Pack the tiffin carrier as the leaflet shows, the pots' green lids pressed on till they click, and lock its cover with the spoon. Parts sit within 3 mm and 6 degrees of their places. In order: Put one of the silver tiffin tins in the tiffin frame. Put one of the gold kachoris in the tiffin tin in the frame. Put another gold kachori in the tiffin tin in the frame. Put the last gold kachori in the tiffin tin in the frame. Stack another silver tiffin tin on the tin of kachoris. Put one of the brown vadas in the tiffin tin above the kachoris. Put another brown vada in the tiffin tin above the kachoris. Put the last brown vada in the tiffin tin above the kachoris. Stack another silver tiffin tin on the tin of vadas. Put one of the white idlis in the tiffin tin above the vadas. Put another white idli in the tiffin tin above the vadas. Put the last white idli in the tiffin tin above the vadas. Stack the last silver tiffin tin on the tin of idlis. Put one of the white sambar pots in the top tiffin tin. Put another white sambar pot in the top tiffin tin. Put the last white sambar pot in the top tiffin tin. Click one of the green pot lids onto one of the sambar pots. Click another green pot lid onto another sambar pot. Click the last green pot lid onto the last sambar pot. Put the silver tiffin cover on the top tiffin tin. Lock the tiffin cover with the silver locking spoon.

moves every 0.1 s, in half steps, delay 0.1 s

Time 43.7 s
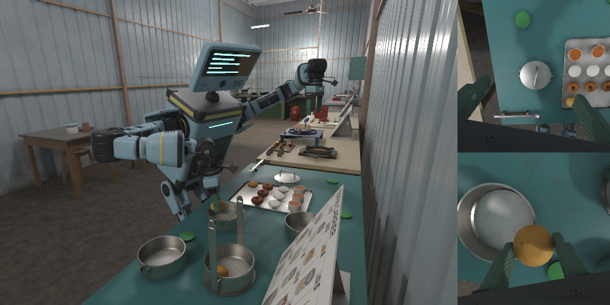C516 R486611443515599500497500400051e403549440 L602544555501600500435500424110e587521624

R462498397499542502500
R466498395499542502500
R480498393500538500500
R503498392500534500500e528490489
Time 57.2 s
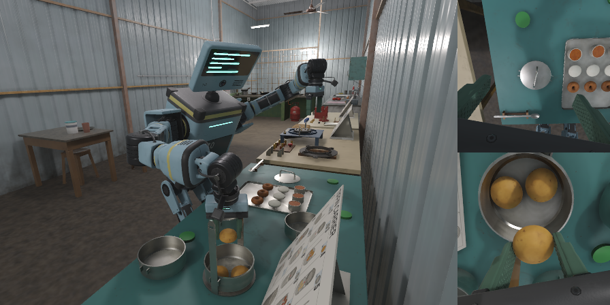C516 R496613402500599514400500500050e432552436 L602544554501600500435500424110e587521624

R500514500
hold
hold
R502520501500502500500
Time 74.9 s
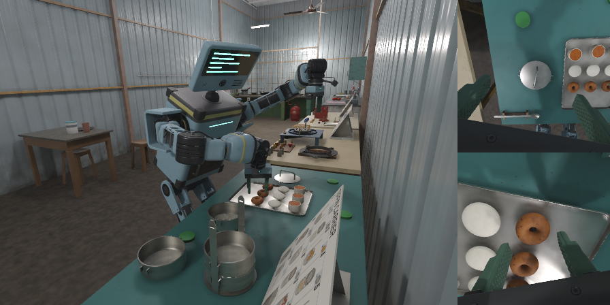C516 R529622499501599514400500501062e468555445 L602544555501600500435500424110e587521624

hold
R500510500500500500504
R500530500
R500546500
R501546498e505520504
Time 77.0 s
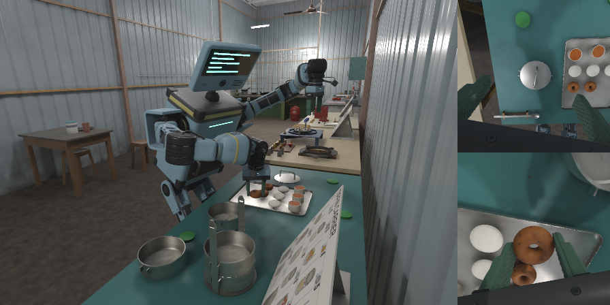C516 R525619487501599514400501500050e460554442 L602544554501600500435500424110e587521624

R473444415e440470483
R473446415e442476487
R473444415e447480491
R472446414e450482493
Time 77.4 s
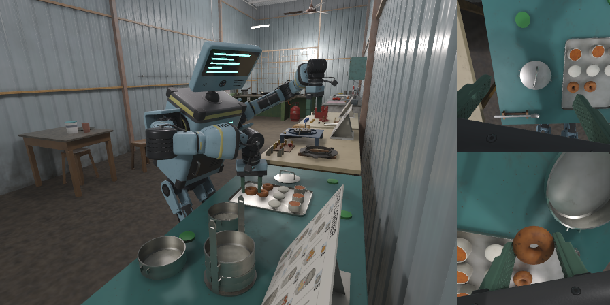C516 R519606468501599514400501500050e446548438 L602544555501600500435500424110e587521624

R472446414e454480495
R475446414e464480498
R473446415e466482499
R473446415
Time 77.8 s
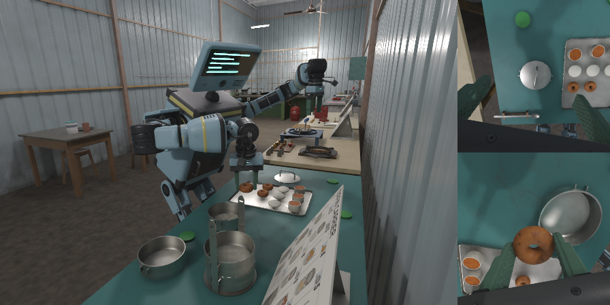C516 R513594449500599514400500500050e436543437 L602544555501600500435500424110e587521624

R473444415500500500500
R473444415
R473446412
R473446412
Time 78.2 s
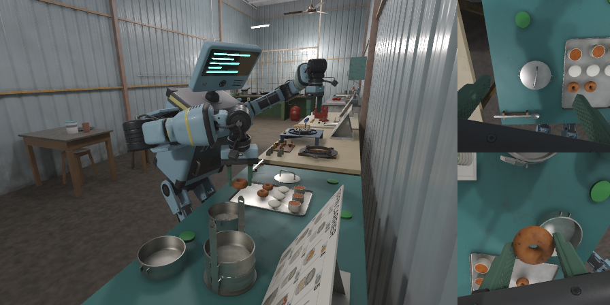C516 R506582430501599514400501500050e431540437 L602544555501600500435500424110e587521624

R473448415e509476504
R475462416e511478506
R475480419
R480514430
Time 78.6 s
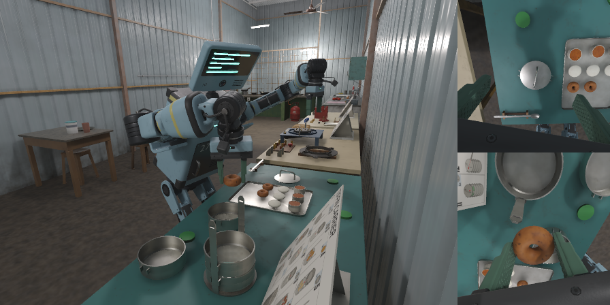C516 R500573411501599515400501500050e433536438 L602544555501600500435500424110e587521624

R487546448
R493576470
R496596485
R499604494e489536494
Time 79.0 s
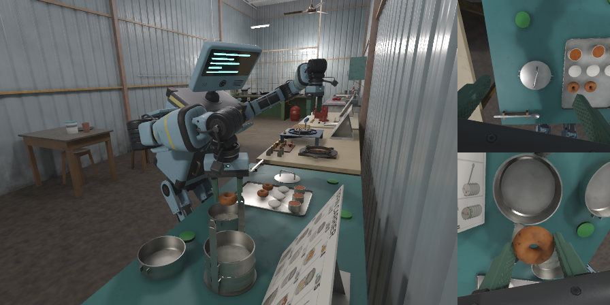C516 R497584402500599515400500500050e434540437 L602544554501600500435500424110e587521624

R498600499
R500580500
R502558501
R502528501
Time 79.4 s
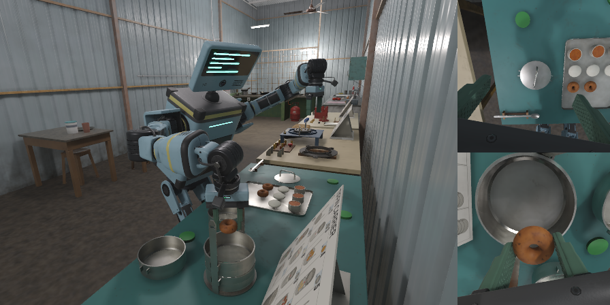C516 R497604401500599514400500500050e433548436 L602544554501600500435500424110e587521624

R500510500
R500500500
hold
R500500500
R502516501
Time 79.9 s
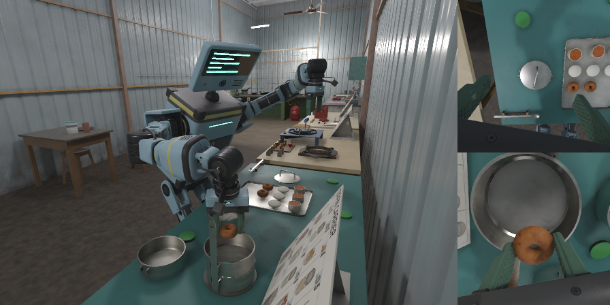C516 R497606401500599514400500500050e432550436 L602544555501600500435500424110e587521624

R502536501501500498500
R502548501
R502552501
R502546501
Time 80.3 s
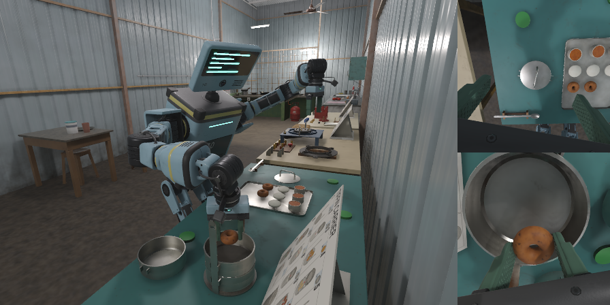C516 R497613402501599514400501500050e433553436 L602544555501600500435500424110e587521624

R500536500
R500520500
hold
hold
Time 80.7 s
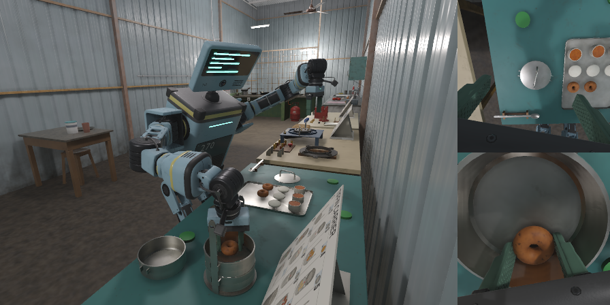C516 R497621402500599514400500500050e433556436 L602544554501600500435500424110e587521624

hold
hold
R500502500500500500510
hold
hold
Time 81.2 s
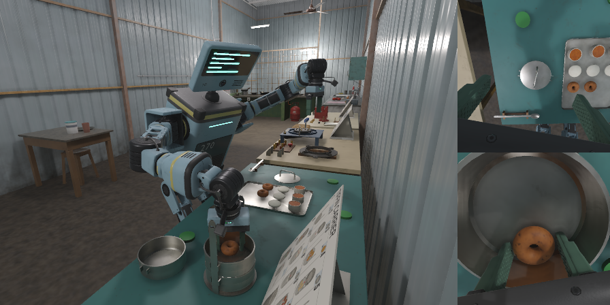C516 R497621402500599514400500500060e433556436 L602544555501600500435500424110e587521624

hold
R500490500
R500468500e498480499
R500442500
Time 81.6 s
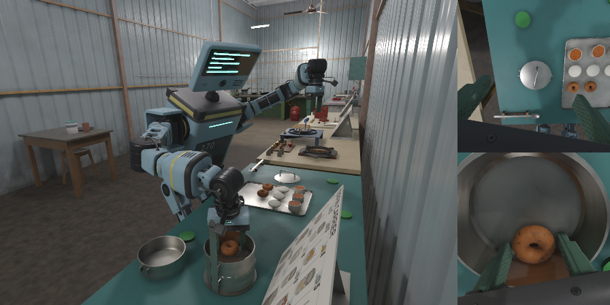C516 R497620402500599514400500500060e433556436 L602544554501600500435500424110e587521624

R500418500
R497402500
R498396499
R498396499e510452503
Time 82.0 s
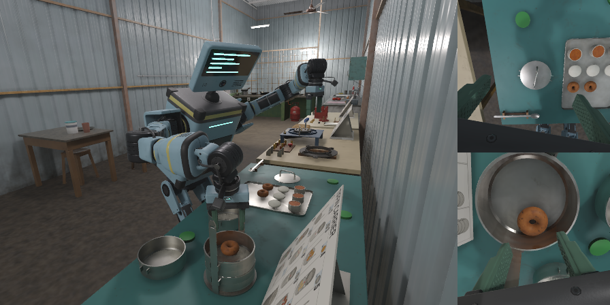C516 R497601402501599514400501500060e432549436 L602544555501600500435500424110e587521624

R500394500
R501402506499498502500
R504424515
R510450530502496501500
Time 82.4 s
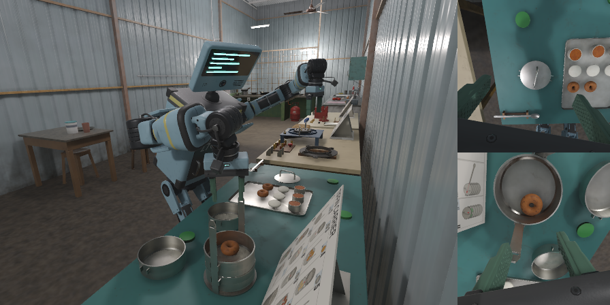C516 R497579402500599514400500500060e434539437 L602544555501600500435500424110e587521624

R517484550502492501500
R523512570502490501500
R528530583503490500500e491508498
R530538590503490500500
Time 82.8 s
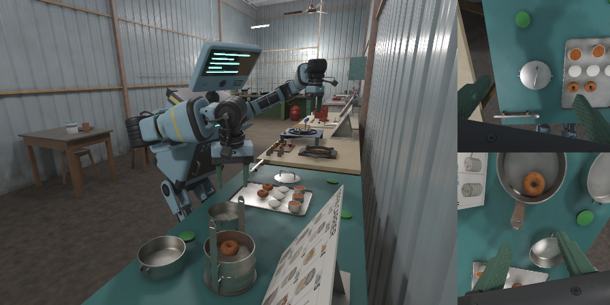C516 R502577415499599515400500494060e434538437 L602544554501600500435500424110e587521624

R530540590503488500500
R532542591503488500500
R532542591503488500500
R531540593503488500500e520510500
